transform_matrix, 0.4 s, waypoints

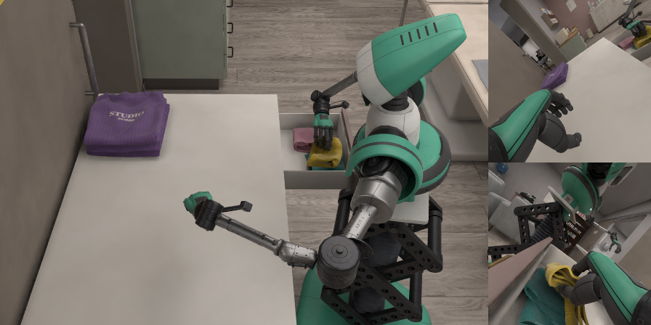R 230 -377 738, -16 58 -80, -21 77 60, 4, tips 21 33 125, 22 53 126, 8 51 126, -11 43 119, -27 48 110. L 504 313 975, 11 -19 -98, -49 84 -22, 47, tips 15 -16 124, 21 -77 125, 4 -78 125, -13 -78 122, -28 -80 109. Base. Camera 134 1310 2139, 19 -72 -67, -97 -26 1
right matrix: -0.965 -0.211 -0.156 0.230 -0.263 0.773 0.577 -0.377 -0.001 0.598 -0.802 0.738; gripper: 0.004; thumb: 0.021 0.033 0.125; index: 0.022 0.053 0.126; middle: 0.008 0.051 0.126; ring: -0.011 0.043 0.119; little: -0.027 0.048 0.110
left matrix: -0.863 -0.493 0.110 0.504 -0.505 0.842 -0.186 0.313 -0.001 -0.216 -0.976 0.975; gripper: 0.047; thumb: 0.015 -0.016 0.124; index: 0.021 -0.077 0.125; middle: 0.004 -0.078 0.125; ring: -0.013 -0.078 0.122; little: -0.028 -0.080 0.109
base: 0.000 0.000 0.000

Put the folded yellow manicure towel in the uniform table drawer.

right matrix: -0.965 -0.206 -0.162 0.229 -0.263 0.768 0.584 -0.375 0.004 0.606 -0.796 0.739; gripper: 0.026; thumb: 0.015 0.021 0.124; index: 0.022 0.074 0.127; middle: 0.005 0.073 0.127; ring: -0.014 0.075 0.123; little: -0.028 0.077 0.110
left index: 0.021 -0.078 0.125; ring: -0.013 -0.078 0.121; little: -0.028 -0.081 0.110
